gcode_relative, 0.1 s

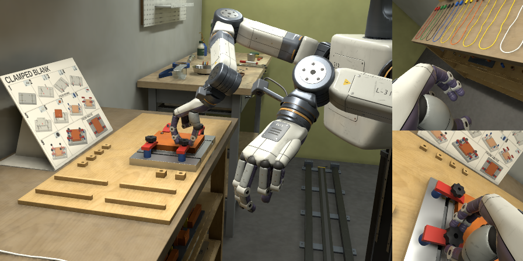R 526 -164 86, 3 -2 -100, 77 -63 4, 25, tips 15 26 124, 24 66 126, 6 66 125, -10 43 56, -22 42 51. L 505 413 166, 4 0 -100, -85 -53 -4, 32, tips 15 -23 124, 23 -70 126, 6 -70 125, -10 -40 66, -22 -39 59. Base. Camera 752 1081 494, -20 -94 -29, -98 20 3

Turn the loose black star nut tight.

T1 G91 G1 X0.4 Y-0.3 Z0.4 A0.2 B0.3 C-0.1 S28.7
T1 M100 (thumb) 0.9 -2.4 0.1
T1 M100 (index) -0.1 2.3 0.3
T1 M100 (middle) 0.0 2.4 0.4
T2 G91 G1 X0.0 Y0.0 Z0.0 A0.0 B0.0 C0.0 S31.7
